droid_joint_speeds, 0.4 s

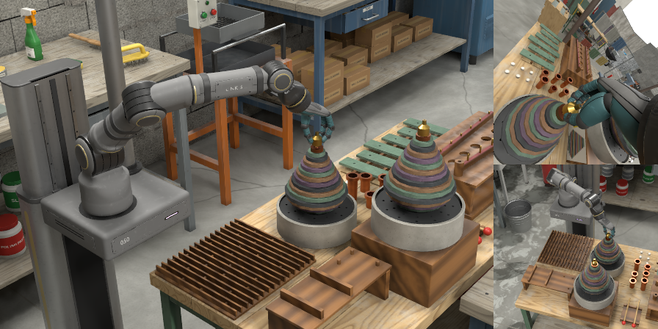R joints 8 45 76 77 -42 52 -2, 453 373 262, 0 1 -100, 43 90 1, 17, tips 12 24 104, 21 53 106, 6 55 105. Torso joints 578. Base. Camera 1501 -949 1089, -62 63 -47, 73 68 -4

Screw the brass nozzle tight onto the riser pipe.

[-0.95, -0.40, -0.96, -0.10, -0.53, 0.53, 2.34, 0.97, 0.000, 0.000, 0.000, 0.000, 0.000, 0.000, 0.000, 0.000, 0.000, -0.001, 0.000, 0.000, 0.000]
